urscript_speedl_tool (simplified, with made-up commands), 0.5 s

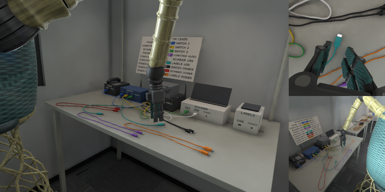R 78 354 878, 9 100 3, 24 1 -97, 36. Base. Camera 1188, 1 27 96, 100 -4 0

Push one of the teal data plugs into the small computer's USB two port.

speedl(in_tool([-0.013, -0.002, 0.065, 0.00, 0.00, -0.01]), a=5)
rq_move(173)
set_base([0.000, 0.000, 0.000])
